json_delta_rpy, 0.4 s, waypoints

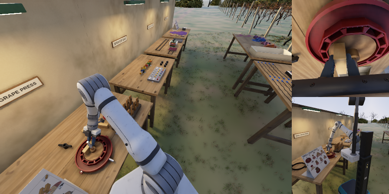R 507 260 79, -31 40 -86, -79 -61 0, 25. Base. Camera -4 108 844, 64 -38 -67, -50 -86 0

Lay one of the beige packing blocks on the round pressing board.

{"arm": {"position": {"x": 0.1, "y": 0.0, "z": -0.3}, "grip": 0.32}, "base": {"forward": 0.1, "left": 0.0, "turn_left": 0.0}}
